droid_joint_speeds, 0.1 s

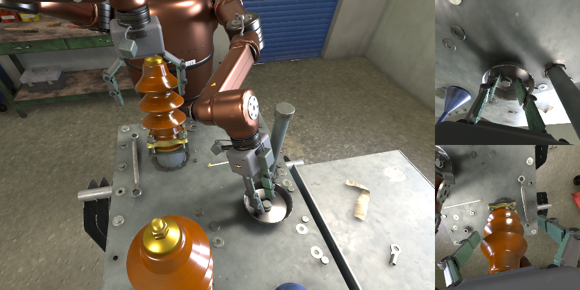R joints 114 51 -89 70 -63 98 -138, 576 -119 227, 0 0 -100, 0 -100 0, 138. L joints 98 17 -90 38 85 -79 -102, 829 99 38, 32 22 -92, -57 82 0, 44. Torso joints 531. Camera 1102 -116 594, -65 21 -73, 30 95 1

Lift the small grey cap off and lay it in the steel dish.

[0.00, 0.02, 0.00, 0.03, 0.00, 0.00, 0.01, 0.00, 0.18, -0.09, 0.08, -0.23, 0.07, -0.26, -0.04, 0.75, 0.000]
